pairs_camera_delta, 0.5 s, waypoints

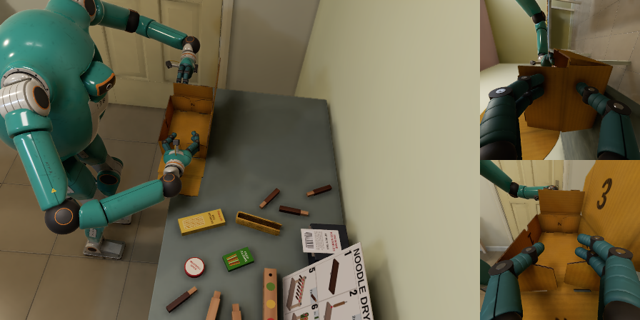R -193 -80 1358, 7 -67 74, 100 6 -4, 49, tips 0 -33 145, 12 34 147, -12 31 147. L -218 -261 1492, -9 87 -48, -9 48 87, 49, tips 0 34 146, 12 -32 147, -12 -33 146. Base. Camera 1956, 10 -62 -77

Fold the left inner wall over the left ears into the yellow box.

R: position x=-2 y=+10 z=+10 rotation rx=+0.0 ry=-0.3 rz=+0.5 grip=+5 thumb thumb_x=+0 thumb_y=-3 thumb_z=+0 index index_x=+0 index_y=-1 index_z=+0 middle middle_x=+0 middle_y=+3 middle_z=+0 | L: position x=+1 y=+3 z=-4 rotation rx=+7.9 ry=+0.9 rz=+0.3 grip=-3 thumb thumb_x=+0 thumb_y=-3 thumb_z=+0 index index_x=+0 index_y=+2 index_z=+0 middle middle_x=+0 middle_y=+3 middle_z=+0 | base forward=+0 left=+0 turn_left=+0.0
